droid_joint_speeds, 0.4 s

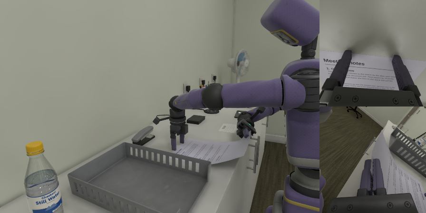R joints 26 55 -58 117 -41 48 -142, 215 -9 65, -22 97 -7, 73 21 65, 2. L joints 92 9 -108 47 100 -73 -143, 477 68 13, 0 0 -100, 0 -100 0, 68. Torso joints 299. Camera 110 810 387, 50 -83 -24, -86 -51 -4

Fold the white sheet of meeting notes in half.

[0.08, 0.00, -0.07, -0.06, 0.43, -0.05, 0.37, 1.00, 0.00, 0.00, 0.00, 0.00, 0.00, 0.00, 0.00, 0.00, 0.001]
